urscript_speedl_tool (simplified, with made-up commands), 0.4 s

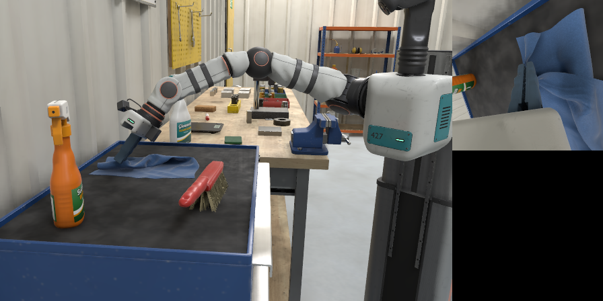R -262 288 967, -56 79 -25, 6 34 94, 2. Camera 1286, 0 26 96, 100 -1 0

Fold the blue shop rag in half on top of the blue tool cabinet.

speedl(in_tool([0.001, 0.000, 0.001, 0.00, 0.00, 0.00]), a=5)
rq_move(223)
